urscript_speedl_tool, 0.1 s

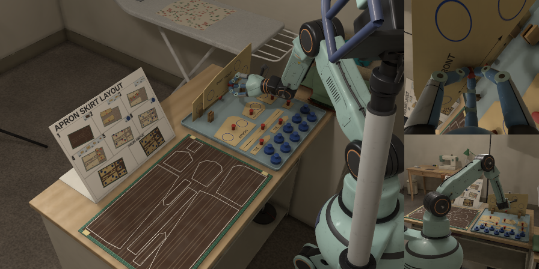R 127 1003 1415, -75 37 55, 29 93 -23, 11, tips 0 -13 146, 12 7 146, -12 6 146. Base. Camera 1126, 0 67 74, 100 0 0

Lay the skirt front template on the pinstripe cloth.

speedl(in_tool([-0.016, -0.045, -0.023, 0.00, -0.02, -0.18]), a=5)
rq_move(255)
set_thumb([0.000, 0.000, 0.000])
set_index([0.000, 0.000, 0.000])
set_middle([0.000, 0.000, 0.000])
set_base([0.000, 0.000, 0.00])
